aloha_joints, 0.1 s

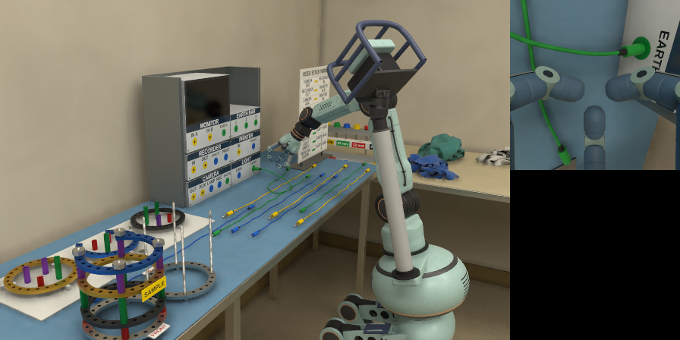R joints 22 -5 106 39 39 -22, 533 -105 67, 59 12 -80, 75 -44 49, 20, tips 0 -18 132, 15 9 133, -16 9 133. Torso joints 34. Base. Camera -363 1648 606, 47 -84 -28, -87 -49 0
[0.391, -0.080, 1.853, 0.689, 0.683, -0.378, 0.14, 0.000, -0.018, 0.132, 0.015, 0.009, 0.133, -0.016, 0.009, 0.133, 0.034, 0.000, 0.000, 0.000]

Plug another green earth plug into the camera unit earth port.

[0.379, -0.086, 1.808, 0.499, 0.773, -0.515, 0.14, 0.000, -0.018, 0.132, 0.016, 0.009, 0.133, -0.016, 0.009, 0.132, 0.034, 0.000, 0.000, 0.000]
